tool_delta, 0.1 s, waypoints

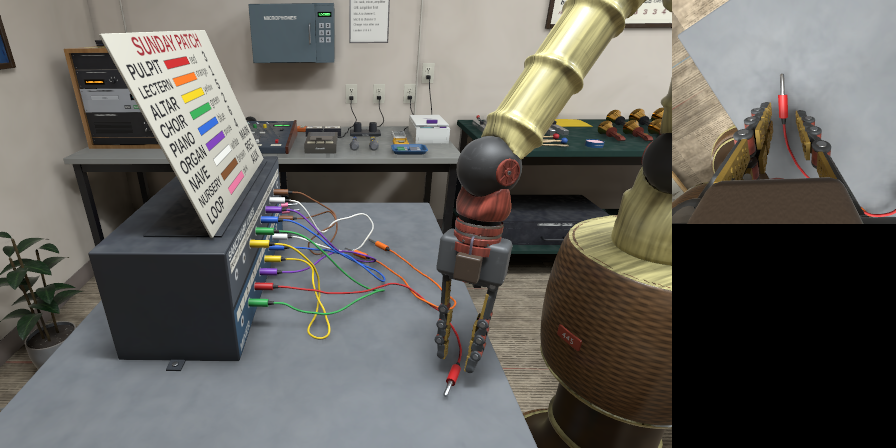R 182 448 511, -8 99 -15, -88 1 48, 32. Base. Camera 494, 0 42 91, 100 1 0

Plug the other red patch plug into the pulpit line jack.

R498500512500500500500 B500500500
